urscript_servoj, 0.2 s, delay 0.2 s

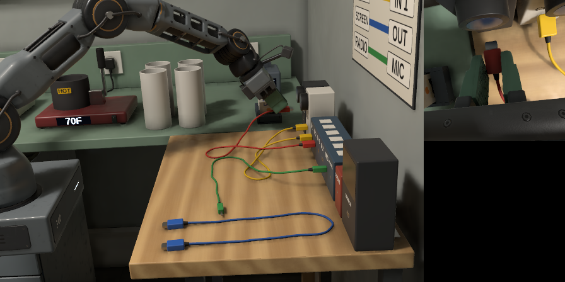R joints -30 50 66 -34 37 56, 677 278 81, 60 -4 -80, -7 -100 1, 19. Torso joints 406. Camera 486 -998 442, 1 94 -33, 100 -4 -7
servoj([-0.5165, 0.8640, 1.1597, -0.5895, 0.6464, 0.9748])
rq_move(205)
set_torso([0.406])

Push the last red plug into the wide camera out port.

servoj([-0.4999, 0.9521, 1.0782, -0.5854, 0.6317, 0.9603])
rq_move(255)
